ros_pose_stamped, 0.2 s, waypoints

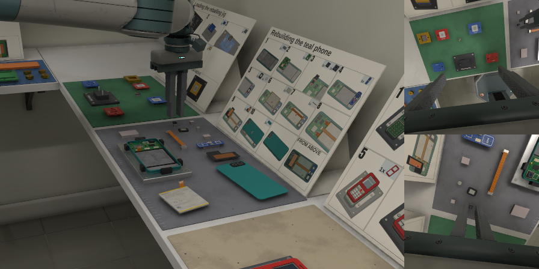R 670 12 864, -1 0 -100, -98 -18 1, 17. L 555 248 1073, 0 0 -100, 0 -100 0, 128. Base. Camera 229 -1166 1314, 38 85 -38, 92 -39 4
right_pose: {position: {x: 0.6700, y: 0.0116, z: 0.8641}, orientation: {x: 0.768, y: -0.640, z: -0.001, w: 0.004}}
right_gripper: {position: 0.0170}
left_pose: {position: {x: 0.5547, y: 0.2481, z: 1.0727}, orientation: {x: 1.000, y: 0.000, z: -0.001, w: 0.000}}
left_gripper: {position: 0.1280}
base: {forward: 0.0000, left: 0.0000, turn_left: 0.000}

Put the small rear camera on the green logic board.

right_pose: {position: {x: 0.6711, y: 0.0124, z: 0.8570}, orientation: {x: 0.719, y: -0.695, z: 0.000, w: -0.002}}
left_pose: {position: {x: 0.5547, y: 0.2480, z: 1.0727}, orientation: {x: 1.000, y: 0.000, z: -0.001, w: 0.000}}
